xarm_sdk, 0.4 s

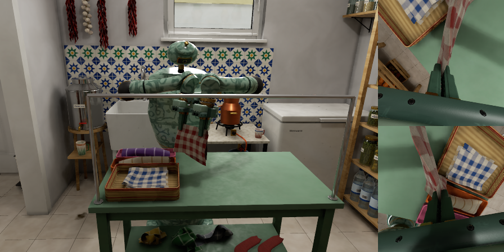R 475 -4 232, 14 -15 -98, 63 -75 20, 4. L 564 80 233, 13 -14 -98, -63 75 -19, 4. Base. Camera 1607 -30 596, -95 5 -30, 5 100 2
right.set_servo_cartesian([474.7, -3.9, 231.5, 168.3, -0.8, 40.0])
right.set_gripper_position(27)
left.set_servo_cartesian([563.7, 80.5, 233.1, -168.8, 0.5, -140.0])
left.set_gripper_position(27)
base.move(0.0, 0.0, 0.0)

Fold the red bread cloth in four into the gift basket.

right.set_servo_cartesian([503.5, -58.9, 232.6, 162.9, -0.7, 51.1])
right.set_gripper_position(34)
left.set_servo_cartesian([577.3, 46.5, 234.5, -163.6, 1.2, -127.9])
base.move(-0.1, 0.0, 0.0)
